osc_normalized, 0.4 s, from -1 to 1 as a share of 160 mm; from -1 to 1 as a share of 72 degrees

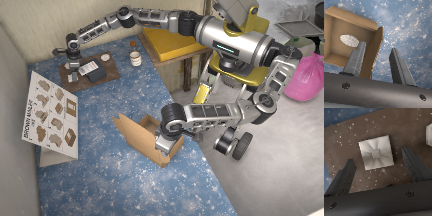R 430 -706 36, 25 -17 -95, -56 -83 0, 76. L 570 42 212, 0 -13 -99, 99 13 -1, 40. Base. Camera 887 305 975, -46 -40 -79, -60 80 -5

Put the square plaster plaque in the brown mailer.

[0.018, -0.012, -0.061, 0.000, 0.000, 0.000, -0.39, 0.000, 0.000, 0.000, 0.000, 0.000, 0.000, 0.27, 0.000, 0.000, 0.000]
